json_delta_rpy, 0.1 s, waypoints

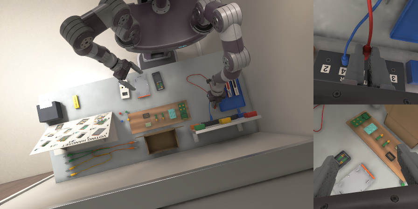R 264 -194 288, 53 57 -63, 82 -52 23, 94. L 467 242 97, 55 1 -84, -4 100 -1, 12. Base. Camera 503 -141 1396, -8 3 -100, 19 98 1

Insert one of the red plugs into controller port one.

{"right": {"position": {"x": -0.3, "y": -0.3, "z": -0.2}, "rotation": {"roll": 0.0, "pitch": -0.1, "yaw": 0.0}}, "left": {"position": {"x": 16.5, "y": 0.8, "z": -8.0}, "rotation": {"roll": 0.1, "pitch": -0.1, "yaw": 0.0}, "grip": 0.00}, "base": {"forward": -0.1, "left": 0.0, "turn_left": 0.0}}
